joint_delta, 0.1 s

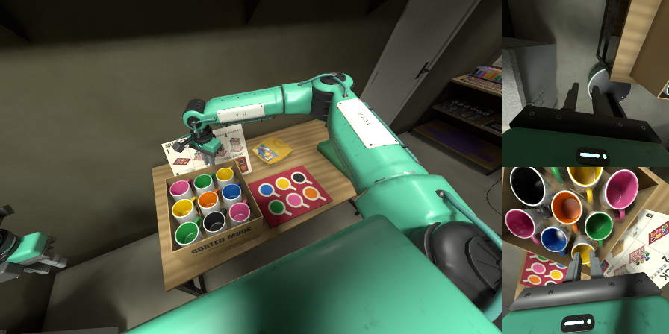R joints 94 22 -101 92 -87 80 -60, 604 -47 323, 1 0 -100, 77 63 1, 16. L joints -48 99 36 128 87 -77 45, 409 405 309, 0 0 -100, 1 -100 0, 26. Torso joints 809. Base. Head -22 48. Camera 129 -27 798, 62 -25 -74, -37 -93 0

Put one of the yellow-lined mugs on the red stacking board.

R495504492469501491560500 L502500501500502498499500 T498 B500500500
